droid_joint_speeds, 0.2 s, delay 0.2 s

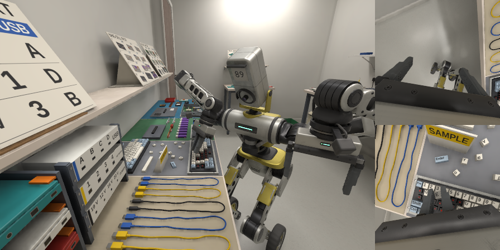R joints 145 23 -115 120 -70 75 104, 380 -89 874, 41 -15 -90, -34 -94 0, 16. L joints 150 55 -126 90 -58 106 -140, 400 340 954, 0 0 -100, 19 -98 0, 110. Torso joints 164. Base. Camera 865 384 1239, -64 -68 -35, -72 69 -4

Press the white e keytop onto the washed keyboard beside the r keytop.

[-0.02, -0.20, -0.09, -0.15, 0.21, 0.10, 0.60, 0.88, 0.00, 0.00, 0.00, 0.00, 0.00, 0.00, 0.00, 0.00, 0.000, 0.000, 0.000, 0.00]
